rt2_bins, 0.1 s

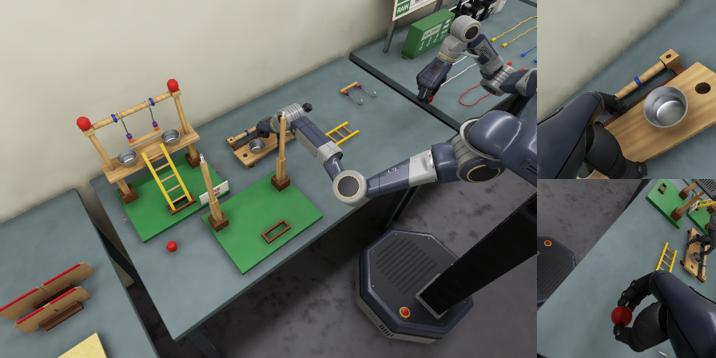R 384 -122 159, 0 -24 -97, 0 97 -24, 23, tips 14 26 124, 24 64 125, 6 65 125, -10 43 56, -22 42 51. L 657 382 26, -1 0 -100, -100 -3 1, 75, tips 15 -2 125, 24 -93 126, 6 -93 125, -10 -40 63, -21 -39 57. Base. Camera -29 901 951, 48 -35 -81, -60 -80 -1

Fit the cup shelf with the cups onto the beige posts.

0 128 128 128 128 128 128 233 128 128 128 128 128 128 128 128 128 128 128 128 128 128 128 127 127 142 128 128 130 95 128 128 128 128 128 128 128 128 128 128 128 128 128 128 127 128 128 128
